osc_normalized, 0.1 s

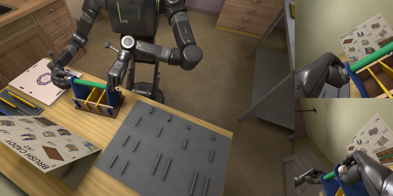R 460 -246 181, 9 100 3, 95 -9 30, 21, tips 14 29 124, 21 65 126, 4 65 125, -12 60 121, -28 61 110. L 476 -8 185, 41 -17 -90, -91 6 -42, 14, tips 15 -25 124, 15 -64 125, 7 -45 63, -10 -43 56, -22 -42 51. Base. Camera 868 255 720, -56 -12 -82, -19 98 -1

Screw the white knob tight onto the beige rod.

[0.005, 0.002, 0.003, 0.024, 0.291, 0.010, 0.88, 0.000, 0.000, 0.000, -0.001, -0.006, -0.003, 0.000, 0.000, 0.000, 0.000, 0.000, 0.000, 0.000, 0.000, 0.000, -0.001, -0.002, 0.000, 0.000, 0.000, 0.000, 0.99, 0.000, 0.000, 0.000, 0.000, 0.000, 0.000, 0.000, 0.000, 0.000, 0.000, 0.000, 0.000, 0.000, 0.000, 0.000, 0.000, 0.000, 0.000]
